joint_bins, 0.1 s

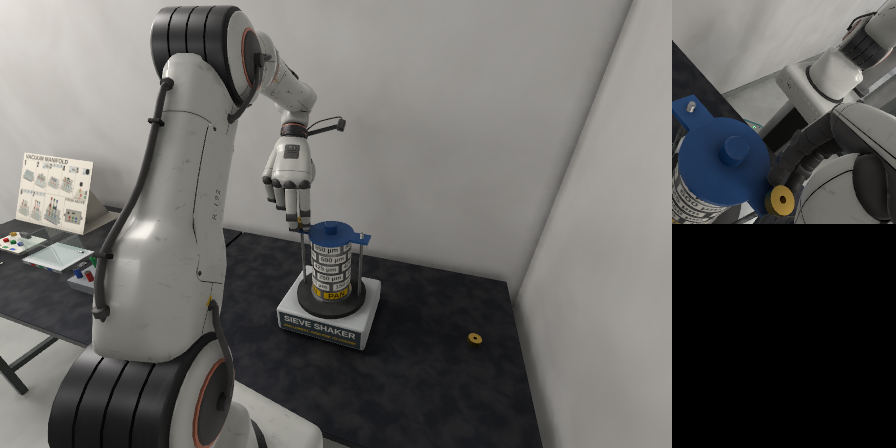R joints -20 34 75 -54 137 123, 542 151 302, 0 1 -100, -91 -42 0, 32, tips 22 40 177, 34 92 178, 9 95 178, -14 59 81, -31 59 73. Torso joints 583. Base. Camera -13 -227 671, 77 39 -50, 45 -89 0

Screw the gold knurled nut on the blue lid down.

120 120 140 121 109 109 70 128 128 128 128 128 128 128 128 128 128 128 130 128 128 130 128 128 128 128
